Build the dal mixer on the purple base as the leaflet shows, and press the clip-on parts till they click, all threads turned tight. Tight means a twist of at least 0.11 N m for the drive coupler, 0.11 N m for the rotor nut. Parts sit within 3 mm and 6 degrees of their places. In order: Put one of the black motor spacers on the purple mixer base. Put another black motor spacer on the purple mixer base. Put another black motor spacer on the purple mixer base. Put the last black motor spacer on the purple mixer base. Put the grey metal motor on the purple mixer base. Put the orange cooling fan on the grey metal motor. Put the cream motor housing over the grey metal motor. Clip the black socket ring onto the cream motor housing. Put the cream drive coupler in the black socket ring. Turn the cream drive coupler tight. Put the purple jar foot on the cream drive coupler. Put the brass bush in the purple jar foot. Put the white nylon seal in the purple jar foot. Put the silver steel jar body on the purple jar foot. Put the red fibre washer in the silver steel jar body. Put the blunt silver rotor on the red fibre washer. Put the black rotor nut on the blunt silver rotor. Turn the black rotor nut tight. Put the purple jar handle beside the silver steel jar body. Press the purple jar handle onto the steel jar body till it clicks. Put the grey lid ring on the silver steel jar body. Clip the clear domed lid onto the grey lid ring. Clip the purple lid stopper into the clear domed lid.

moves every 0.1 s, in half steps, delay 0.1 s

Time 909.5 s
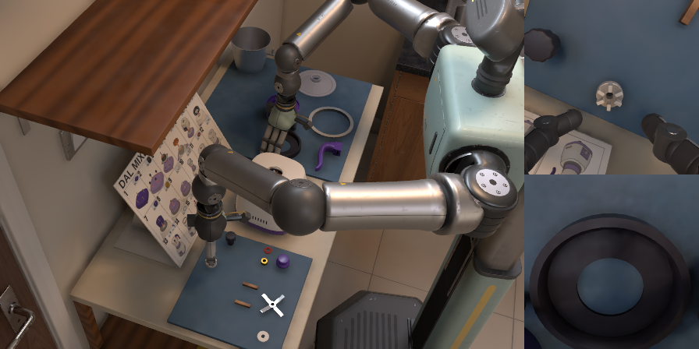C548 R530815571500600500450500413126t500421643i523576645m500577644r477578644e577704613 L482803460501600500507500400046t500533645i523401632m500469647r477397629e528698411

hold
hold
Rt500503502m500498501r500499501
Rt500507501i500497501m500495501r500496502
Rt500510501i500493502m500491501r500492502
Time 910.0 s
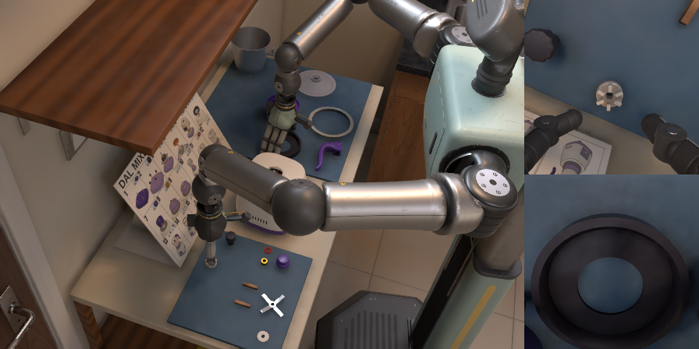C548 R530815571500600500450500413126t500424645i523576645m500575646r477577645e577704613 L482803460501600500507500400046t500533645i523401632m500469647r477397629e528698411

Rt500511501i500491502m500490501r500490502
Rt500506500i500490501m500490501r500489501
Rt500506500i500489500m500490500r500490500
Rt500496499i500489499m500501500r500490499
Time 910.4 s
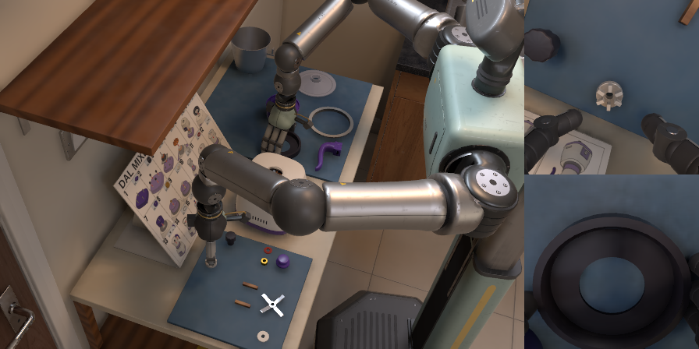C548 R530815571500600500450500413117t500432645i523564647m500566646r477563647e577704613 L482803460501600500507500400046t500533645i523401632m500469647r477397629e528698411

Rt500498501i500498500m500499501r500499500
Rt500516504i500497501m500492502r500498501
Rt500536505i500490503m500482503r500488503
R502496497t500546502i500482503m500477503r500480503
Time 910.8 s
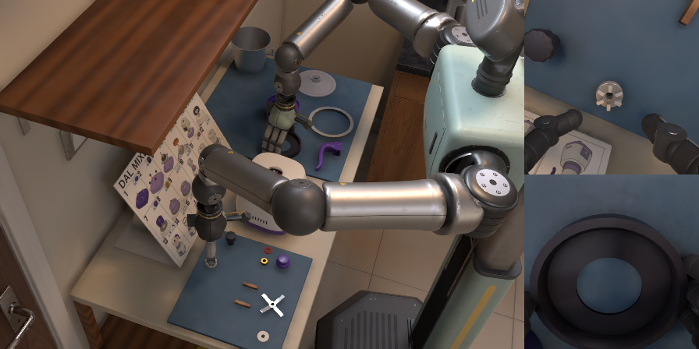C548 R530815571500600500450500413115t500433646i523562647m500565647r477561647e577704612 L482803460501600500507500400046t500533645i523401632m500469647r477397629e528698411

R502486497i500480502m500476502r500479502
R502470497t500544500i500477502m500472502r500476501
R499440487
R498412472t500544499m500473502e494458491
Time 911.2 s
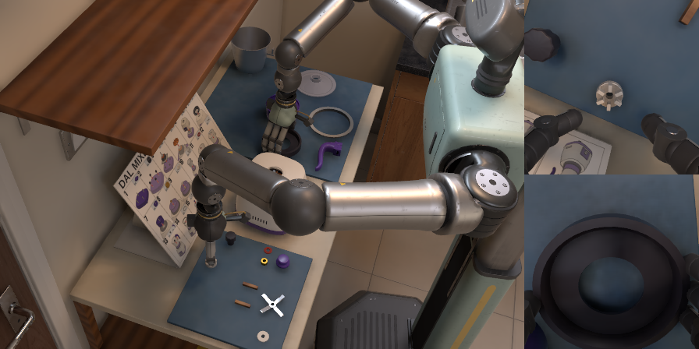C548 R530809570500600500450500413114t500433646i523561647m500565647r477560647e578701613 L482803460501600500507500400046t500533645i523401632m500469647r477397629e528698411

R496390453e487444484
R494386439e480440476
R491388430e472426460
R491398420e465416446
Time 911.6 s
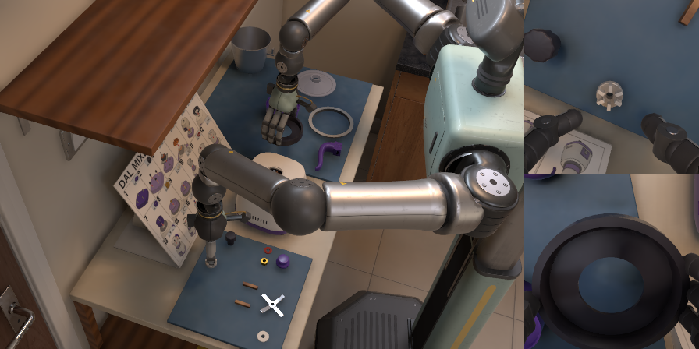C548 R529788560499600500451500413114t500433646i523561647m500565647r477560647e577691611 L482803460501600500507500400046t500533645i523401632m500469647r477397629e528698411

R489426399e449428427
R487460380e436456418
R485478369e430478409
R485484369e433488404
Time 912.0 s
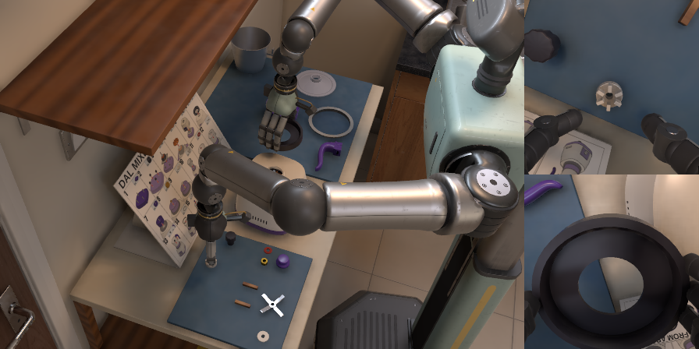C548 R525774534500600501451501413113t500433646i523561647m500565647r477560647e563676591 L482803460501600500507500400046t500533645i523401632m500469647r477397629e528698411

R488492376e441496404
R489500387e450504411
R494510425e467510440
R498516464
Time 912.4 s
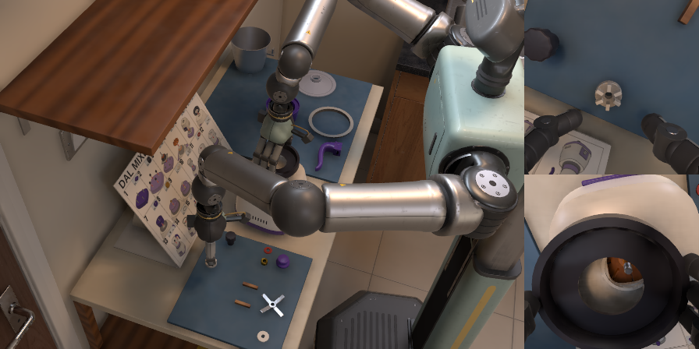C548 R523774512500600501451501413113t500433646i523561647m500565647r477560647e554675576 L482803460501600500507500400046t500533645i523401632m500469647r477397629e528698411

R500512493
hold
hold
R503498500
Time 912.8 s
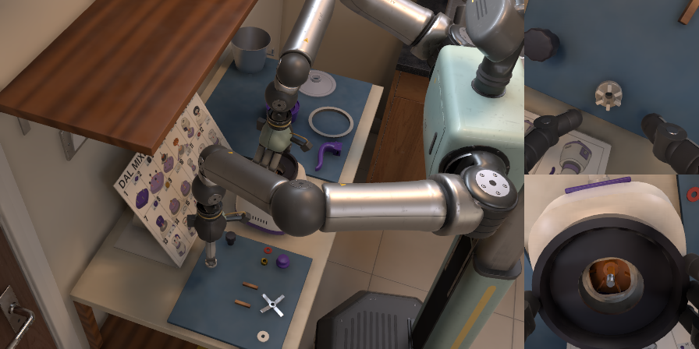C548 R522776510500600501450501413113t500433646i523561647m500565647r477560647e552677571 L482803460501600500507500400046t500533645i523401632m500469647r477397629e528698411

hold
R502502501
R499508504
R499510504
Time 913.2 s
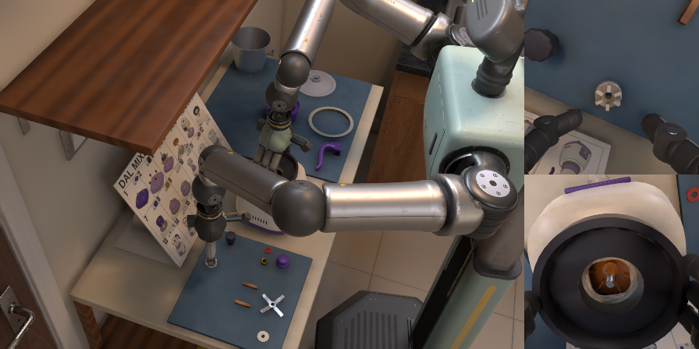C548 R522777510500600501451501413113t500433646i523561647m500565647r477560647e551677572 L482803460501600500507500400046t500533645i523401632m500469647r477397629e528698411

R500510503
R502510501
R502510501
R504508501
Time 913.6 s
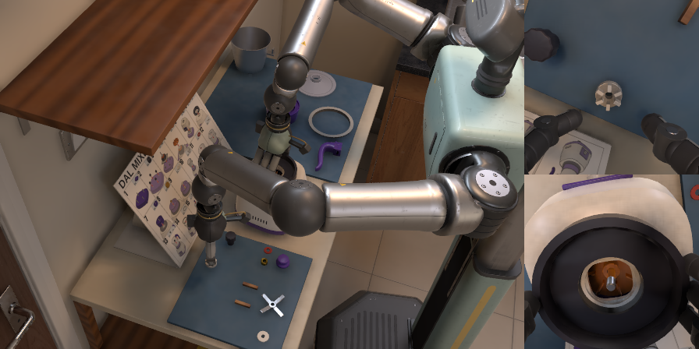C548 R522780510500600501451501413114t500433646i523561647m500565647r477560647e551679572 L482803460501600500507500400046t500533645i523401632m500469647r477397629e528698411

R504508501
R503512502
R503514502
R505520503
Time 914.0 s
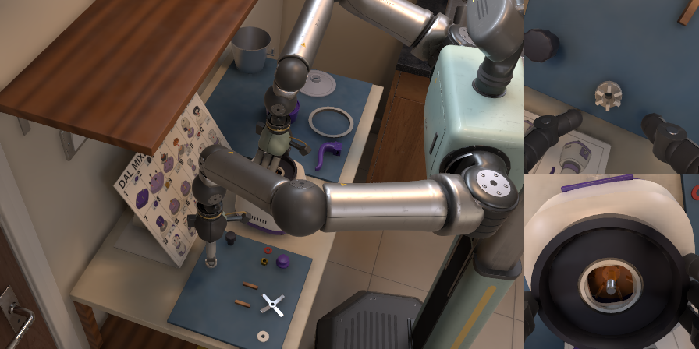C548 R522780510500600500451500413114t500433645i523561647m500564647r477560647e551679572 L483803460501600500507500400046t500533645i523401632m500469647r477397629e528698411

R505524503
R507528505m500474502r500479501
R509530504
R509534504
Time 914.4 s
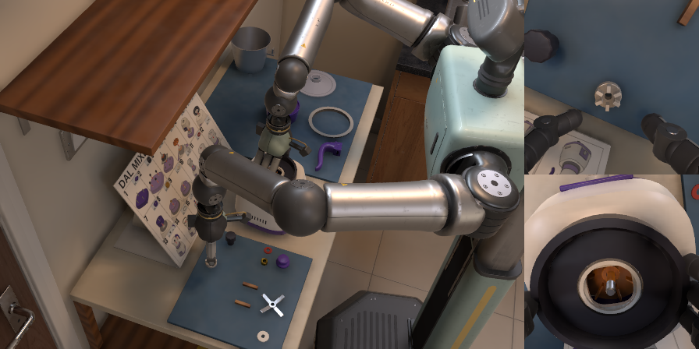C548 R522781510499600500451500413114t500433645i523561647m500564646r477560647e551680572 L483803460501600500507500400046t500533645i523401632m500469647r477397629e528698411

R499500502500500500500
R502498501
R502502501
R503502502500500500500
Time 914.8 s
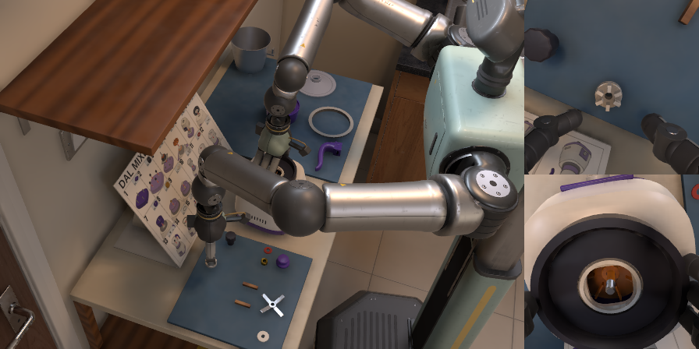C548 R522780510500600500450500413114t500433645i523561647m500564646r477560647e551680572 L482803460501600500507500400046t500533645i523401632m500469647r477397629e528698411

hold
hold
R504502501
R504500501498500499500
hold
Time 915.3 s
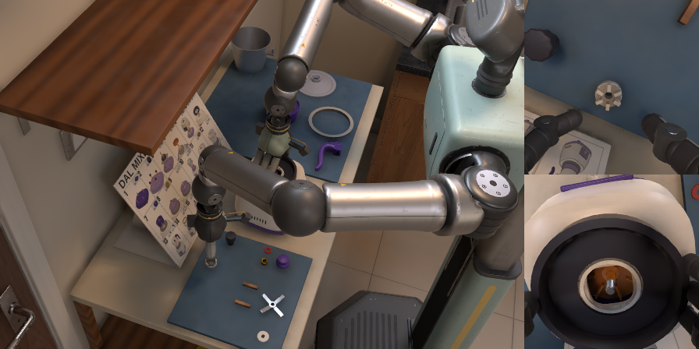C548 R522780510500600500450500413114t500433645i523561647m500564646r477560647e551680572 L482803460501600500507500400046t500533645i523401632m500469647r477397629e528698411

R507498500500500500500
hold
hold
R503498500
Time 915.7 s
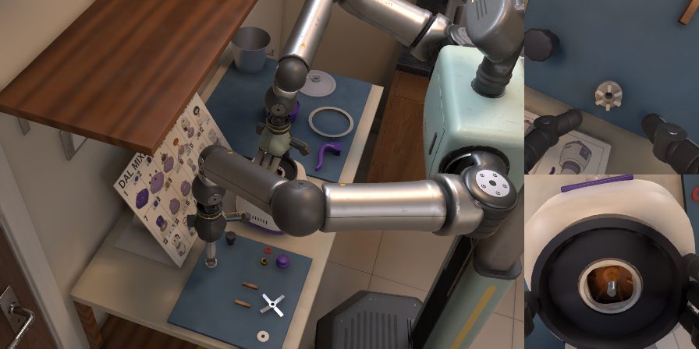C548 R522780510500600500450500413114t500432645i523561647m500565646r477560647e551680572 L482803460501600500507500400046t500533645i523401632m500469647r477397629e528698411

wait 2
Rt500523503i500489501m500487502r500489501
Rt500501500i500500501m500500501r500500501
Rt500499500i500501500m500501500r500501500
hold
Rt500500501i500501500m500501500r500501500
Rt500500501
Rt500496500i500505500m500504500r500505500
Rt500494499i500508500m500507500r500509500
Rt500492499i500510499m500509498r500511499
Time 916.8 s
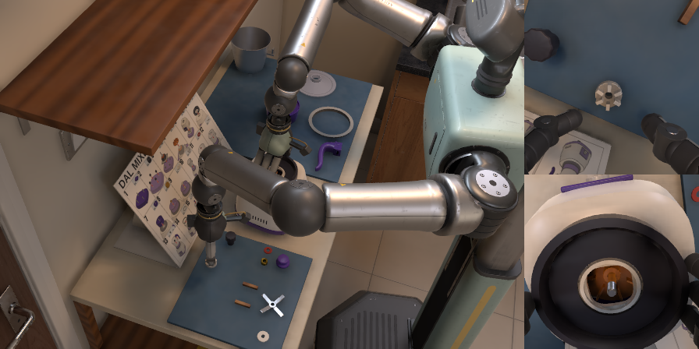C548 R522780510500600500450500413124t500428645i523566647m500569646r477565647e551680572 L482803460501600500507500400046t500533645i523401632m500469647r477397629e528698411

Rt500494499i500509498m500508498r500509498
Rm500504498
Rm500501500r500503499
hold
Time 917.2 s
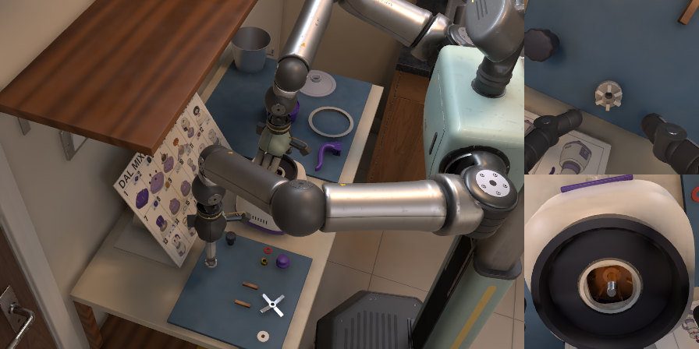C548 R522780510500600500450500413126t500421643i523576645m500578644r477576645e551680572 L482803460501600500507500400046t500533645i523401632m500469647r477397629e528698411

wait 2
L503498502
L502498504
hold
R503496500t500501500
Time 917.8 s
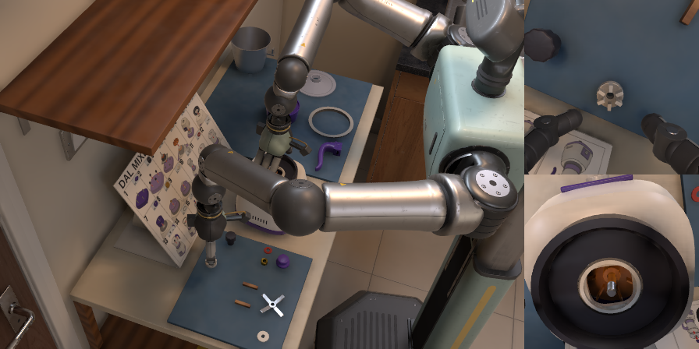C548 R522780510500600500450500413126t500421643i523577645m500577645r477577645e551680572 L482803460501600500507500400046t500533645i523401632m500469647r477397629e528698411

hold
hold
hold
R502492501
R502482501
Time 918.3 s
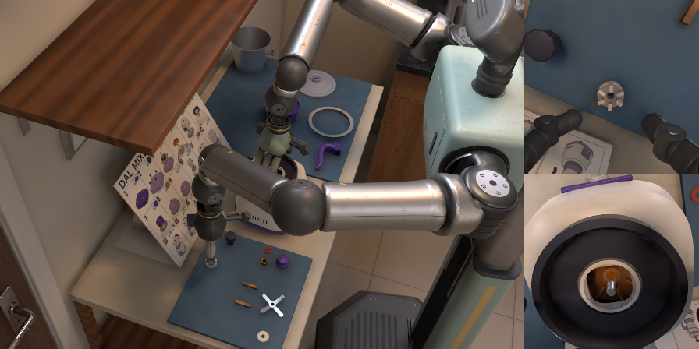C548 R522779510500600500450500413126t500422643i523577645m500577645r477577645e551679572 L482803460501600500507500400046t500533645i523401632m500469647r477397629e528698411

R503460507e510474503
R506436516e527442507
R508442545e537446531 L503498500
R511472589e544478566
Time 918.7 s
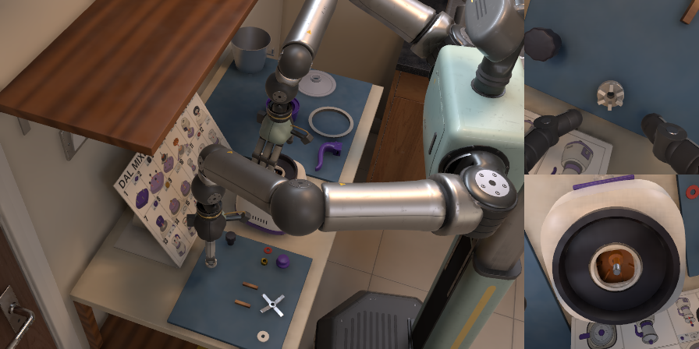C548 R522770513500600500451500413126t500422643i523577645m500577645r477577645e554673573 L482803460501600500507500400046t500533645i523401632m500469647r477397629e528698411

R513504620e548506588
R513516630e553516591
R513520630e555520585
R515520624e556522577
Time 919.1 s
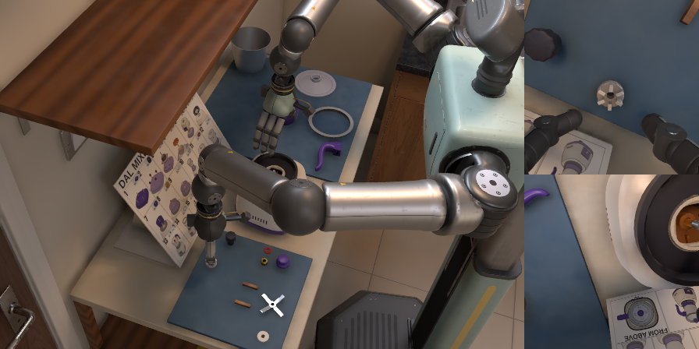C548 R525771541500600499450500413126t500422643i523577645m500577645r477577645e568672595 L482803461501600500507500400046t500533645i523401632m500469647r477397629e528698411

R518526620e557532572
R517536618
R513544617
R513546620
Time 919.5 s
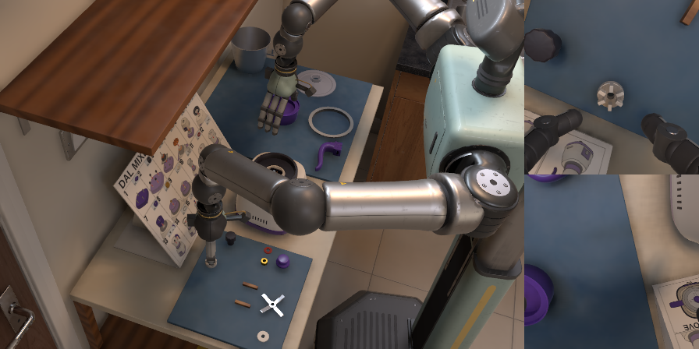C548 R528779567500600499451499413126t500422643i523577645m500577645r477577645e582680611 L482803460501600500507500400046t500533645i523401632m500469647r477397629e528698411

R514546618
R514546618
R514544611500500500500
R515542606
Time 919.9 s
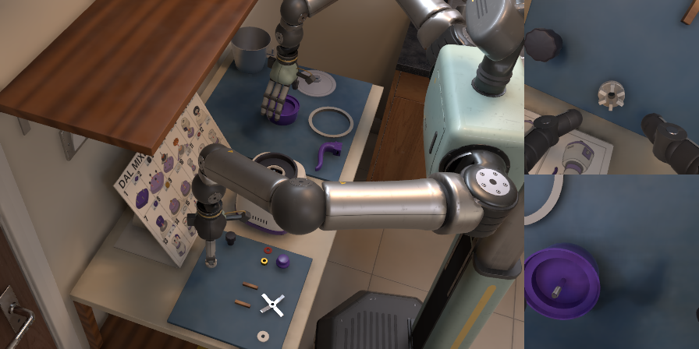C548 R530788590500600499450499413126t500422643i523577645m500577645r477577645e591687618 L482803460501600500507500400046t500533645i523401632m500469647r477397629e528698411

R512534587e523536516
R507522559e513526509
R505510531
hold
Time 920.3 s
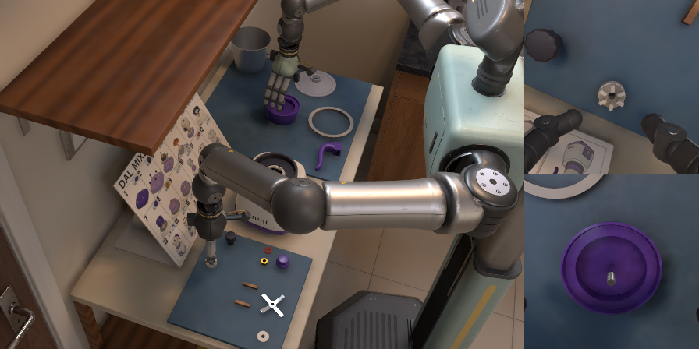C548 R532795608500600499450499413126t500422643i523577645m500577645r477577645e598694623 L482803461501600500507500400046t500533645i523401632m500469647r477397629e528698411

R501496498
hold
hold
L503506500t500496500i500497497m500504500
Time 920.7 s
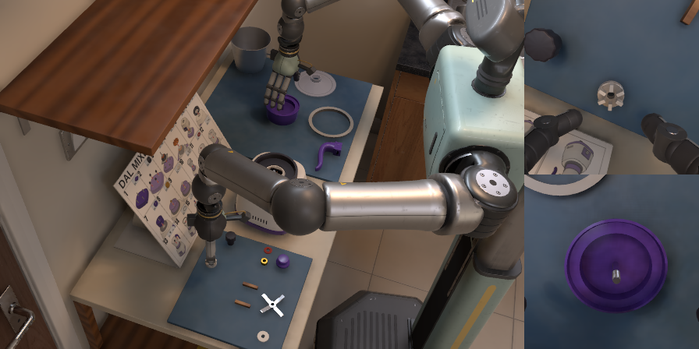C548 R531795608500600499450499413126t500422643i523577645m500577645r477577645e598694623 L482803460501600500507500400046t500533645i523401632m500469647r477397629e528698411

L501516498t500492500m500507500
L501534498t500490500m500510500
L501546498500500503500t500488500i500496496m500511500
L503544500t500498499i500496496m500502499
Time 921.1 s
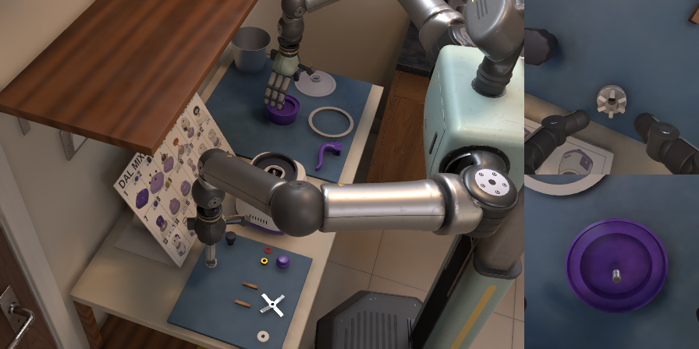C548 R531795608500600499450499413126t500422643i523577645m500577645r477577645e598694623 L482810461500600500507500400028t500524645i523402633m500478647r477397629e527703412

L501536498t500493498i500497497m500509497r500502502
L501520498t500497500i500496496m500502500r500500501
L504510498t500496500m500503501
Lt500499500m500501500
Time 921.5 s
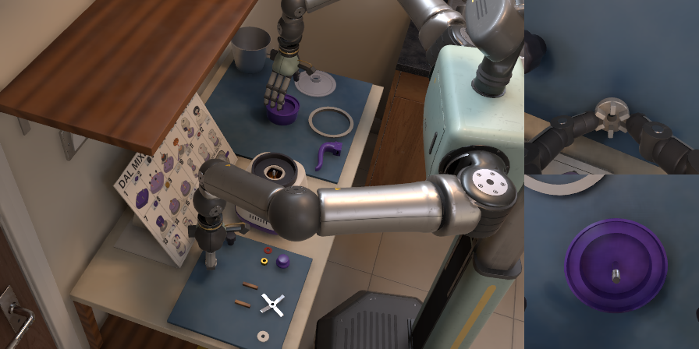C548 R531795608500600499450499413126t500422643i523577645m500577645r477577645e598694623 L482815461499600500507500400021t500520645i523402634m500482646r477397629e527706413

L502502497t500494498i500498498m500509497r500502502
Lt500490496i500501501m500516494r500505504
Lt500489495i500504503m500517493r500508506
Rt500502501i500499501m500498501r500499501 L502500497t500488496i500505503m500517494
Rt500501500i500499500m500499500r500499500 L502492497i500505503r500507505
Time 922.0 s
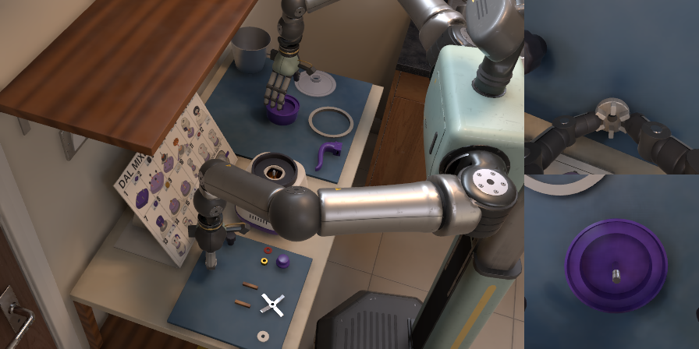C548 R531795608500600499450499413126t500422643i523577645m500577645r477577645e598694623 L482815461499600500507500400017t500519644i523406636m500484645r477405635e527706413

Rt500509504i500496502m500495502r500496502 L504476498i500507504r500507504
Rt500501501i500498501m500499501r500498501 L508448506500496500500i500507504m500517493r500507504
Rt500503501m500499500 L519428518500490500500i500507504r500507504e502460501
Rt500514505i500492503m500493503r500492503 L537418541501480498500i500507504m500518492r500507504e502452511
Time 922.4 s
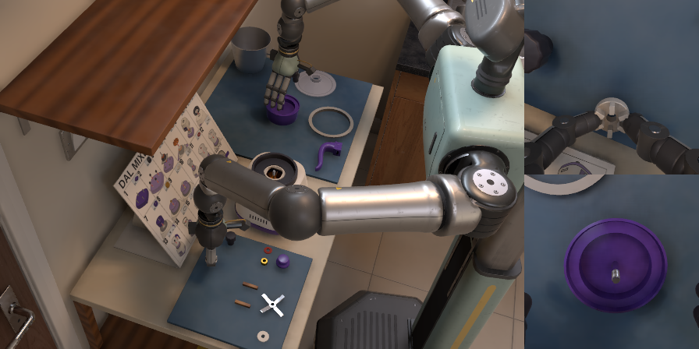C548 R531795608500600499450499413126t500426645i523574646m500575646r477574646e598694623 L483808462499600500509500400017t500518644i523414641m500483646r477413640e527700412

Rt500499500i500499500m500499500r500499500 L552418561501472498500i500507503r500507504e502458518
Rt500507503i500495502m500495502r500495502 L557420572500470500500r500506503
Rt500494497i500503499m500502499r500502499 L558420573500468500500e503454541
Rr500502499 L559420572501468498500e509432553
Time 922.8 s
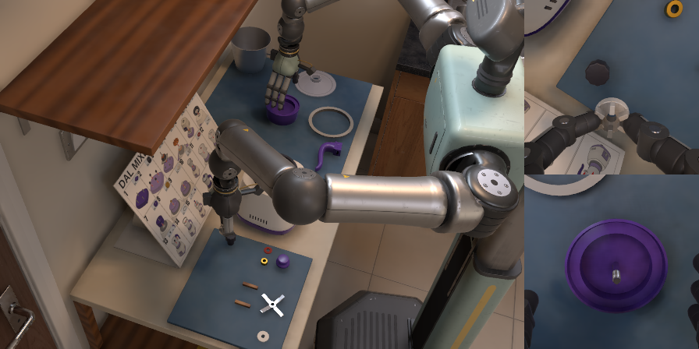C548 R532795608500600499450499413124t500430647i523571648m500571647r477571647e598694623 L492792474499600500527500404017t500518644i523421644m500483646r477420644e528694415

L561420573501466498500e514430556
L563432574500466497500e516442560
L566444579500464497500e515456565
L567468582500462500500e515470569
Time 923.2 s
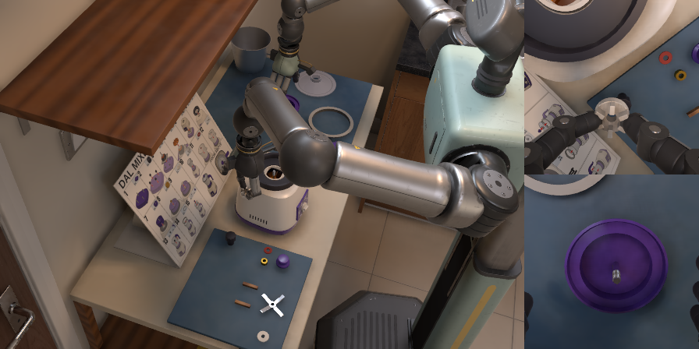C548 R532795608500600499450499413126t500426645i523573647m500573647r477573647e598694623 L506774493500600500552500415017t500518644i523422645m500483646r477421645e531677429

L565490578500464500500e510490569
L545508554501476498500e504508550
L523514526501486498500
L508508506
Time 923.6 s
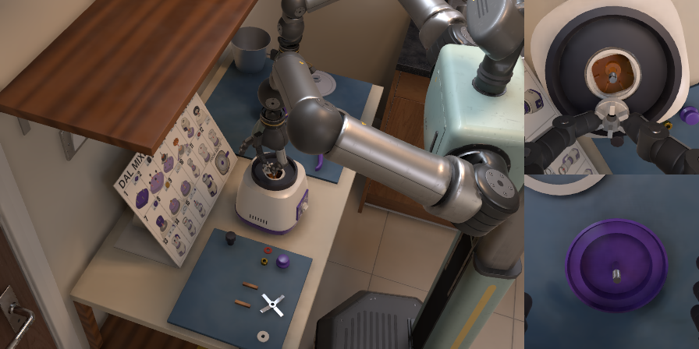C548 R532795608500600499450499413126t500426645i523573647m500573647r477573647e598694623 L517773508500600500570500428017t500518644i523422645m500483646r477421645e533676439

hold
hold
hold
L503500500
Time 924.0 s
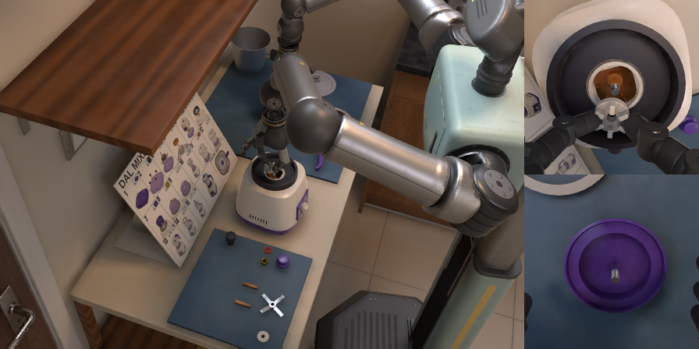C548 R531795607500600499450499413126t500426645i523573647m500573647r477573647e598694623 L518774508500600500571500430017t500518644i523422645m500483646r477421645e533677440

L506502499
L507506500
L509506501
L510504503
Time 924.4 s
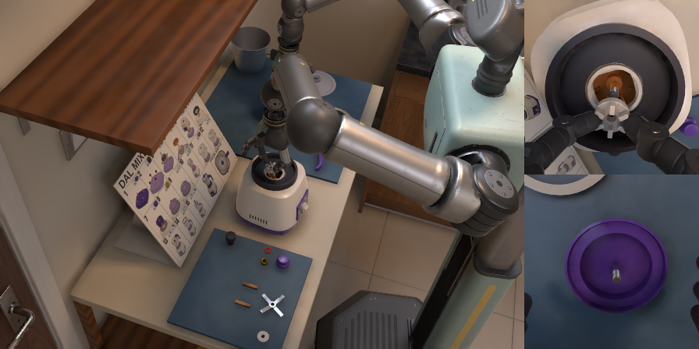C548 R531795608500600499450499413126t500426645i523573647m500573647r477573647e598694623 L519775509500600500571499429017t500518644i523422645m500483646r477421645e532678440

L510504503
L509506501
L507508500
L506510499
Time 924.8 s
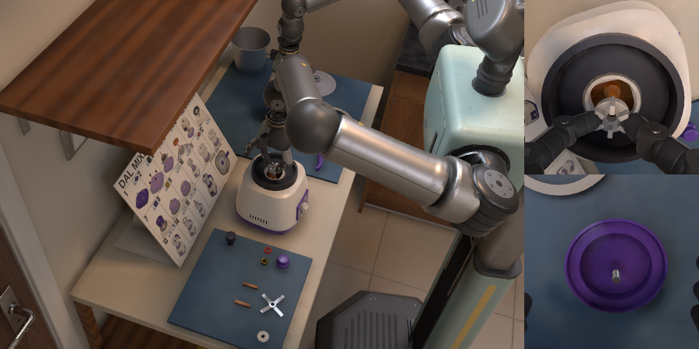C548 R531795608500600499450499413126t500426645i523573647m500573647r477573647e598694623 L520776510500600500571500429017t500518644i523422645m500483646r477421645e532679441

L502510497
L502510497
L502510497
L502498497
